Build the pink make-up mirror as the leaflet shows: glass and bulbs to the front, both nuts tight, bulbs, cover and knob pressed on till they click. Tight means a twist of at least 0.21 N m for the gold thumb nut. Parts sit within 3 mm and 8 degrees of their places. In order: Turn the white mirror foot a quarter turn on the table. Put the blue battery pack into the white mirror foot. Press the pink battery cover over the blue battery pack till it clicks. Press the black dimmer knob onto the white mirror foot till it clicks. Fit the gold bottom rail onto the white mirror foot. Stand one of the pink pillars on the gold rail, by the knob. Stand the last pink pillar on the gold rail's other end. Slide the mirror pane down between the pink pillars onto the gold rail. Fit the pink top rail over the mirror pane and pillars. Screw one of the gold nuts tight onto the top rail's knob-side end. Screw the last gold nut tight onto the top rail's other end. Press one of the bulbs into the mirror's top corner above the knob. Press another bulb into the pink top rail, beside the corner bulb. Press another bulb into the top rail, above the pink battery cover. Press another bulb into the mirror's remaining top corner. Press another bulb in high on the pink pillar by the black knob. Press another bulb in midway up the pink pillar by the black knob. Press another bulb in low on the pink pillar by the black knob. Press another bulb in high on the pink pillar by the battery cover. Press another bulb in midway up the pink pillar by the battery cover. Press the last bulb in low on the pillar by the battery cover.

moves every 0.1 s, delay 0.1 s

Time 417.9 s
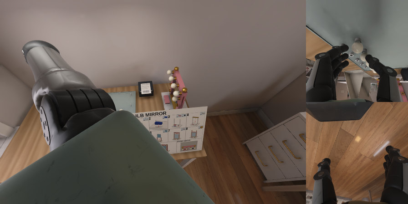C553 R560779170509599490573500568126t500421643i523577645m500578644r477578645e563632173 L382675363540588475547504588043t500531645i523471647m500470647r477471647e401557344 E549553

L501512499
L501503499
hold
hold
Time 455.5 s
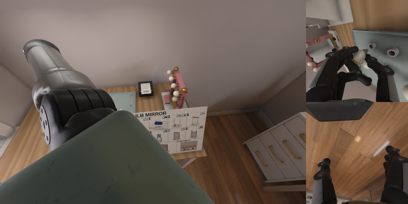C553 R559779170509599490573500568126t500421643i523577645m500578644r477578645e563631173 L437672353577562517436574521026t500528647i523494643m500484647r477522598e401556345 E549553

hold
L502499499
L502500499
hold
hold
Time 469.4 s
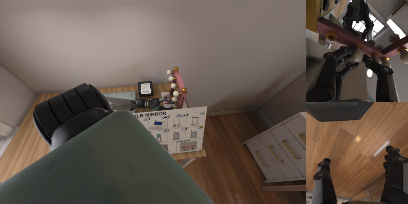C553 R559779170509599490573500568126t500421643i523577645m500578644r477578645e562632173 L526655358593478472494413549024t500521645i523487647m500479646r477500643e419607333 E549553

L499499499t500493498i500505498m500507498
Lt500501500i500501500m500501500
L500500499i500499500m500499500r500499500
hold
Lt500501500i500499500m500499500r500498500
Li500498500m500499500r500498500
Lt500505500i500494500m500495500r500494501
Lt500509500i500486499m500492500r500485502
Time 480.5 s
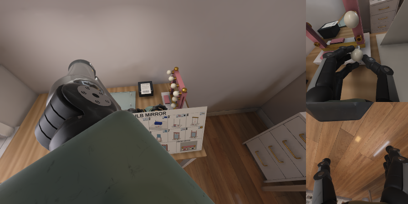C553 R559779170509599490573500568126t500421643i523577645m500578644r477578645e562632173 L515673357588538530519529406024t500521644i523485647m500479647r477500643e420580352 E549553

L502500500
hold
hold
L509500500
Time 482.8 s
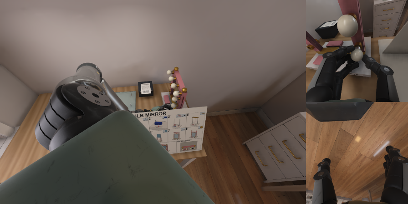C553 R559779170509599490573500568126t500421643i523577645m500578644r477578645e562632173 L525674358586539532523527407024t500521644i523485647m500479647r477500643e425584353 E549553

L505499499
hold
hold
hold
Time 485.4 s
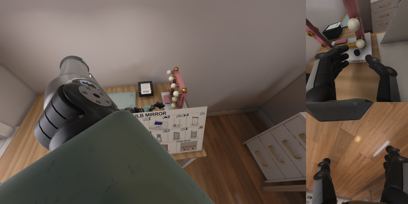C553 R559779170509599490573500568126t500421643i523577645m500578644r477578645e563632174 L508667357587540530513540409042t500531645i523471647m500471647r477472646e414573351 E549553

L455489502529520515500
L455490502529521515500
L456492501529521515500
L455493502529521515500
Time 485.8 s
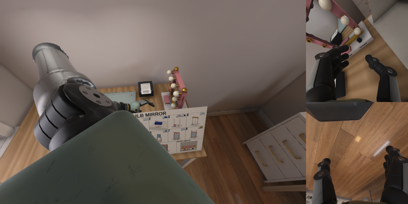C553 R559779170509599490573500568126t500421643i523577645m500578644r477578645e563632174 L488663358586546523477574437041t500531645i523471647m500471647r477472646e403558346 E549553

L455493503528522515500
L455495503527522515500e486473485
L456497503527523515500
L455497504527524516500
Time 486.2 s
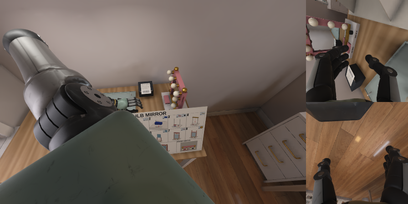C553 R559779170509599490573500568126t500421643i523577645m500578644r477578645e563632173 L468661360581555518447583484041t500531645i523471647m500471647r477472646e396546340 E549553

L456498504525525516500
L457500504524526516500
L456502504524527516500
L457503503522527515500
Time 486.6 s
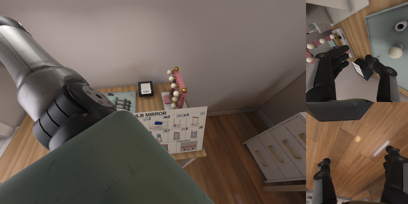C553 R560779170509599490573500568126t500421643i523577645m500578644r477578645e563632173 L448661362573567512434565538041t500531645i523471647m500471647r477472646e394536337 E549553

L456504503521529516500
L458505503520530515500
L458507503519531514500
L460509503516531513500
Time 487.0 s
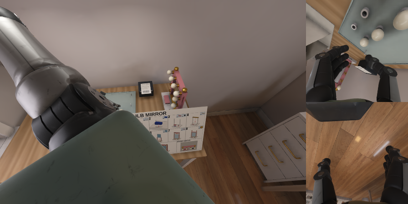C553 R560779170509599490573500568126t500421643i523577645m500578644r477578645e563632173 L429663364561579507450532581041t500531645i523471647m500471647r477472646e396532337 E549553

L463510503514529512500
L471509501511524509500
L480506500507517506500
L489503500504510503500
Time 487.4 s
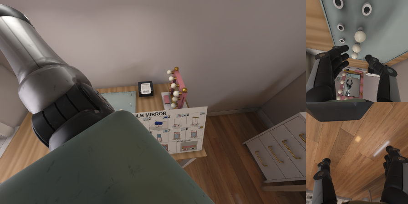C553 R560779170509599490573500568126t500421643i523577645m500578644r477578645e563632173 L413668365550587501487507599041t500531645i523471647m500471647r477472646e399533340 E549553

hold
hold
L500499499500500501500
hold
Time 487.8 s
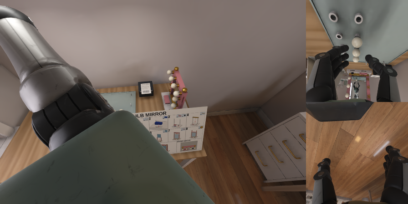C553 R560779170509599490573500568126t500421643i523577645m500578644r477578645e563632173 L410669366548588499496503600041t500531645i523471647m500471647r477472646e399534341 E549553

L500502499
L501512498499500500500
L501522497
L501524498499500500500
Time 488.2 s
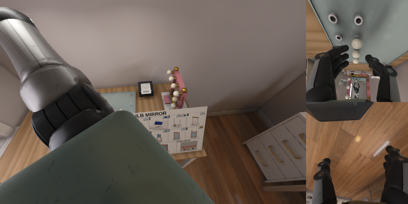C553 R560779171509599490573500568126t500421643i523577645m500578644r477578645e563632174 L410671366547588498496504600041t500531645i523471647m500471647r477472646e399536342 E549553

L500520499
L501510499
hold
hold
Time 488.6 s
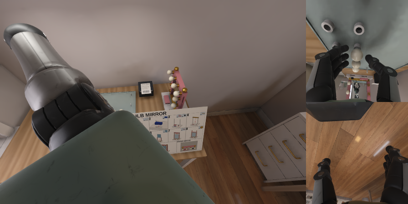C553 R560779170509599490573500568126t500421643i523577645m500578644r477578645e563632173 L410680365547588497496505600041t500531645i523471647m500471647r477472646e400544343 E549553

hold
Lt500498500i500502500m500502500r500502500
Lt500495500i500505500m500505500r500505500
Lt500495500m500505500
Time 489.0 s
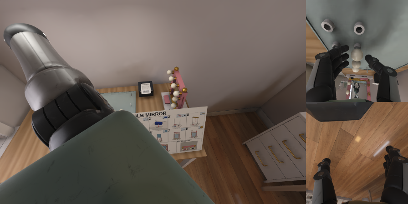C553 R560779170509599490573500568126t500421643i523577645m500578644r477578645e563632173 L410680365547588498496505600040t500530645i523472646m500472647r477472646e400544343 E549553

L500499499t500495500i500505500m500505500r500504500
Lt500495500i500505500m500505500r500504500
Lt500495500i500505500m500505500r500504500
Lt500495500i500505500m500505500r500504500
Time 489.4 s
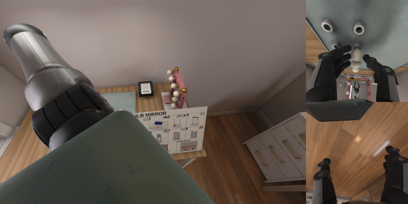C553 R560779170509599490573500568126t500421643i523577645m500578644r477578645e563632173 L410680365547588498496505600027t500523645i523479646m500479647r477479646e400544343 E549553

Lt500499500i500505500m500501500r500504500
Li500505500r500504500
Lt500501499i500505500r500504500
Li500505500r500504500
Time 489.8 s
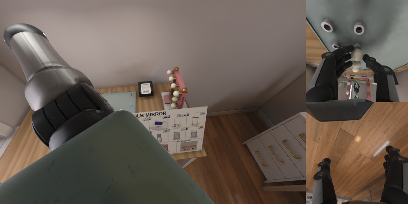C553 R560779170509599490573500568126t500421643i523577645m500578644r477578645e563632173 L410680365547588498496505600027t500523645i523484647m500479647r477483646e400544343 E549553

Li500500499r500504500
Li500499499r500504500
Lr500504500
Lt500501500r500504500
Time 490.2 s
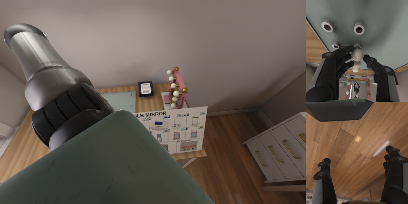C553 R560779170509599490573500568126t500421643i523577645m500578644r477578645e563632173 L410680365547588498496505600027t500524645i523484646m500479647r477487646e400544343 E549553

Li500499500r500505500
Lr500505500
Lr500505500
Lm500502499r500499500
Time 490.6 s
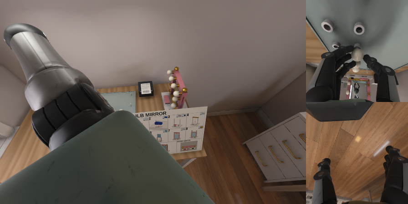C553 R560779170509599490573500568126t500421643i523577645m500578644r477578645e563632173 L410680365547588498496505600028t500525645i523483646m500479647r477492647e400544343 E549553

Lt500493498i500503499m500505498r500502498
Lt500487496i500506498m500508498r500505497
Lt500489496m500507498r500504498
L500496499t500493498i500503499
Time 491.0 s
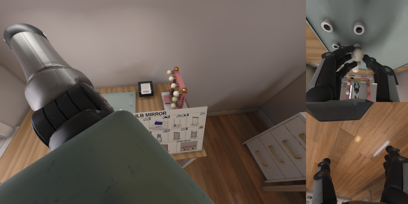C553 R560779170509599490573500568126t500421643i523577645m500578644r477578645e563632173 L410680365547588498496505600024t500521644i523485646m500480646r477496644e400544343 E549553

L500486499t500492498i500504499m500508498
L500476499
L500473499i500505499m500509498r500501500
L500477499i500506498
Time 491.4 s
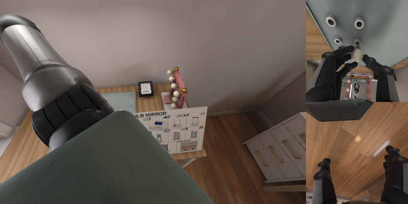C553 R560779170509599490573500568126t500421643i523577645m500578644r477578645e563632173 L410673365547588498496504600024t500521644i523485646m500480647r477497644e399539342 E549553

L500486499
hold
hold
hold
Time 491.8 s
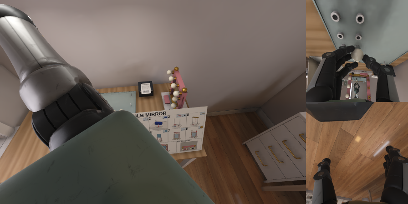C553 R559779170509599490573500568126t500421643i523577645m500578644r477578645e563632173 L410668365547588498496505600024t500521644i523485646m500480647r477498644e399533341 E549553

L501493510503504496500
L504487522506510491500
L517482530511516486500
L531480534516521483500
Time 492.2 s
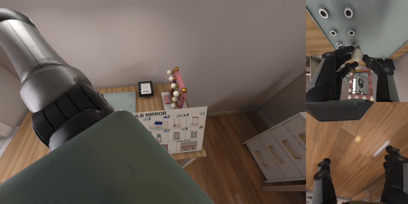C553 R560779171509599490573500568126t500421643i523577645m500578644r477578645e563632174 L412665372555584498506498600024t500521644i523485646m500480647r477498644e399535341 E549553

L543480533520523482500t500490497m500510497r500502500
L552482529522523482500t500488496i500507498m500511496r500502499
L556484523523522484500t500487495i500508498m500512496r500503499
L558486520524521485500t500489496i500507498m500511496r500501499
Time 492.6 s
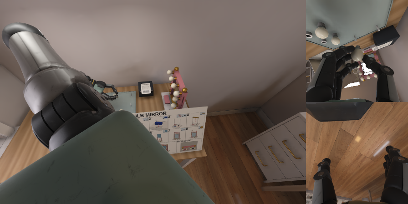C553 R560779170509599490573500568126t500421643i523577645m500578644r477578645e563632173 L432657386575567498534465587023t500521644i523485646m500480647r477499644e399544343 E549553

L561487518525521486500t500490497i500506498m500510497r500500501
L560487517525520486500t500491497i500505498r500499501
L560487515526520486500
L561487514528519487500
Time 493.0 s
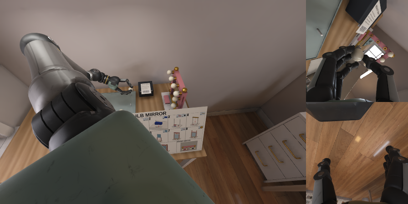C553 R560779170509599490573500568126t500421643i523577645m500578644r477578645e563632173 L462650394588547492545425548023t500521644i523485646m500480647r477499644e403555347 E549553

L561487514529519487500
L562487513530520487500
L559488512531519487500t500489497i500506498m500511497
L557487512531518487500t500488496i500507497m500512496r500501499
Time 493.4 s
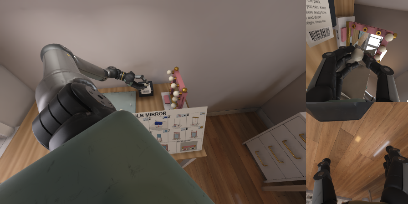C553 R559779170509599490573500568126t500421643i523577645m500578644r477578645e563632173 L486646399592535485536407504023t500521644i523485646m500480647r477499644e408562349 E549553

L553487511530517488500t500490497i500506498m500511497
L545488510527515490500t500488496i500507498m500512496
L534491506521511492500t500486495i500508497r500501499
L523494503514507495500t500489496i500507498m500511496r500500501
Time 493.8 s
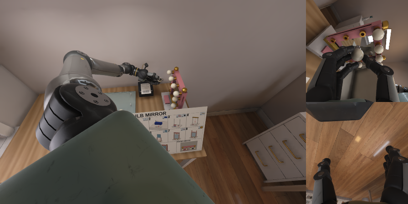C553 R559779170509599490573500568126t500421643i523577645m500578644r477578645e563632173 L509640404593526473512411455023t500521644i523485646m500480647r477501643e422573355 E549553

L510496501507503498500t500492497i500506498m500510497r500498501
hold
hold
L500499498500500500500
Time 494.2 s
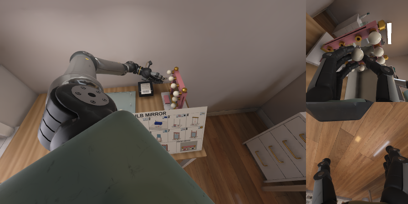C553 R559779170509599490573500568126t500421643i523577645m500578644r477578645e563632173 L512640404593525472509414450023t500521644i523485646m500480647r477499644e424573356 E549553

L502499499
L509499501500500499500
L515499502
L515499502
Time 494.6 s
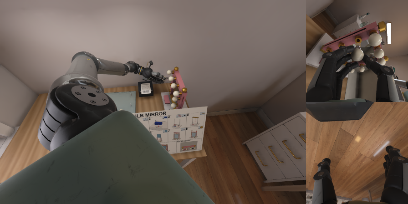C553 R559779170509599490573500568126t500421643i523577645m500578644r477578645e563632173 L514640405593525472508414450023t500521644i523486646m500480647r477499644e425574356 E549553

L512498501
L508499500
L506499499
hold
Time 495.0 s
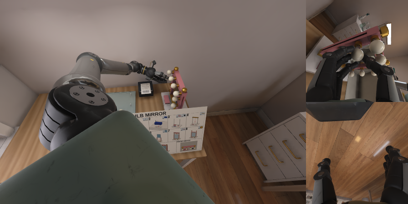C553 R559779170509599490573500568126t500421643i523577645m500578644r477578645e563632173 L519640406593525472508414450023t500522644i523486646m500480647r477499644e429575357 E549553

hold
hold
L502498499
L504498499
L505499499
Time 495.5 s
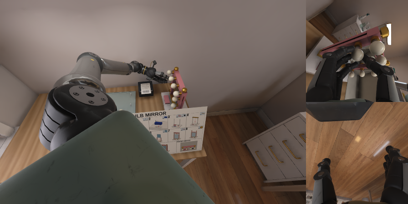C553 R559779170509599490573500568126t500421643i523577645m500578644r477578645e563632173 L520640406593525472508414450023t500522644i523486646m500480647r477499644e429575358 E549553

L504499499
hold
Lt500489497m500510497r500501500
Lt500487496i500507498m500511496r500502499
